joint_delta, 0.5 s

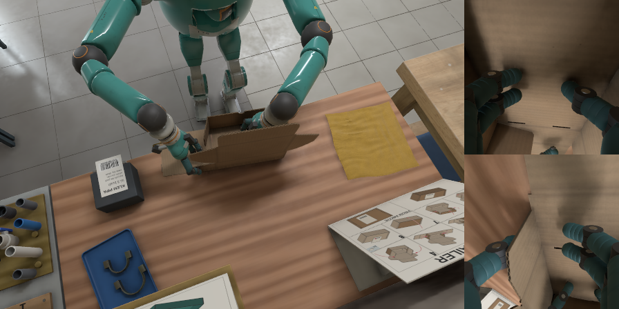R joints 105 60 -56 76 -90 74 44, 687 -162 822, 27 35 -90, -96 13 -24, 42, tips 0 -30 145, 12 29 146, -12 29 147. L joints 114 36 -59 56 -85 89 42, 639 12 802, -8 -33 -94, 100 -5 -6, 40, tips 0 29 146, 12 -28 147, -12 -28 147. Torso joints 301. Base. Camera 990 -129 1646, -35 9 -93, 22 98 1

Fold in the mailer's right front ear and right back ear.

R531506455627477529632501t500500500i500500500m500500500 L492492496488498496490508t500507501i500499501m500500500 T498 B500500500
